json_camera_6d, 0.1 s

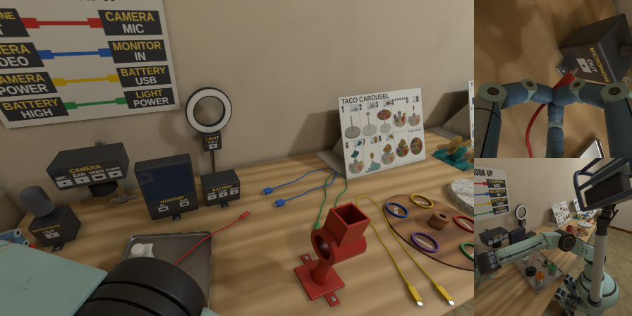R -466 221 437, -16 34 93, 73 -59 34, 1, tips 0 -8 133, 6 4 130, -7 8 134. Base. Camera 487, 0 -83 -56
{"arm": {"position": [-0.466, 0.221, 0.437], "rotation": [-0.661, -0.733, 0.161, 0.734, -0.586, 0.343], "gripper": 0.001, "thumb": [0.000, -0.008, 0.133], "index": [0.006, 0.004, 0.130], "middle": [-0.007, 0.008, 0.134]}, "base": [0.000, 0.000, 0.000]}

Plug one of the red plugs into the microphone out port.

{"arm": {"position": [-0.461, 0.219, 0.453], "rotation": [-0.661, -0.732, 0.164, 0.734, -0.585, 0.346], "gripper": 0.000, "thumb": [0.000, -0.001, 0.129], "index": [0.003, 0.002, 0.128], "middle": [0.002, -0.001, 0.126]}, "base": [0.000, 0.000, 0.000]}
